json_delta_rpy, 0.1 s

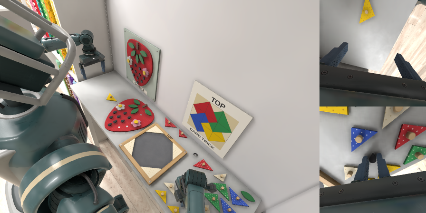R 334 -384 15, 0 1 -100, -40 -92 -1, 20. L 371 403 172, 0 1 -100, -100 -9 0, 110. Base. Camera 79 -434 742, 52 49 -70, 75 -66 9

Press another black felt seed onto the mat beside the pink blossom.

{"right": {"grip": 0.12}}
